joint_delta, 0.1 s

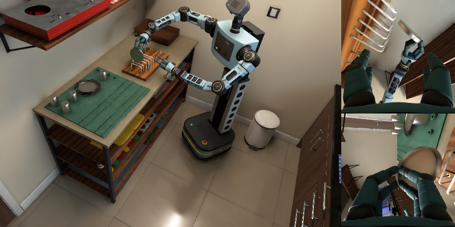R joints 78 78 -90 86 -21 28 -79, 622 -360 1077, 76 56 -34, -27 -20 -94, 0, tips 18 -6 130, 19 7 130, -19 8 131, -19 -6 130. L joints 42 2 -78 73 -118 -14 18, 486 -249 1000, 44 -89 10, 53 35 78, 112, tips 19 66 131, 19 -66 131, -19 -66 131, -19 66 131. Torso joints 748. Base. Camera 1262 1196 2128, -38 -58 -72, -88 46 10

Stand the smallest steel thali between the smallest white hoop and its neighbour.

R479492511492529497468500t500512494i501475484m501482491r501520488 B500500500
